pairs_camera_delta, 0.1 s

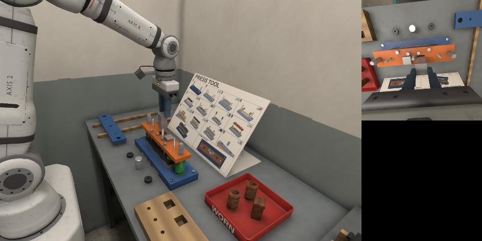R -58 -32 739, -4 89 45, -53 -40 75, 28. Base. Camera 490, 4 -90 -44

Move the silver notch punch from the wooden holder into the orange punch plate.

position x=-1 y=+2 z=+1 grip=-28 | base forward=+0 left=+0 turn_left=+0.0
